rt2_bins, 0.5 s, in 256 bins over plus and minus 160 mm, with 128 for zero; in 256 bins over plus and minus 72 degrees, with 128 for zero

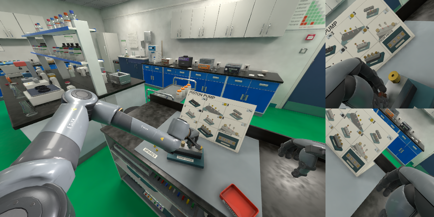R 515 -281 225, 0 0 -100, 100 0 0, 57, tips 17 10 124, 27 83 125, 6 84 125, -16 84 121. L 563 55 108, 7 -2 -100, -94 32 -7, 5, tips 17 -35 124, 25 -59 125, 6 -54 125, -13 -40 66. Base. Camera 132 36 583, 78 34 -52, 40 -92 0

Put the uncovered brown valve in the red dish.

0 128 128 128 128 128 128 103 128 128 128 128 128 128 128 128 128 128 128 128 128 128 137 128 128 128 255 129 124 126 128 130 127 128 129 127 128 128 125 128 128 128
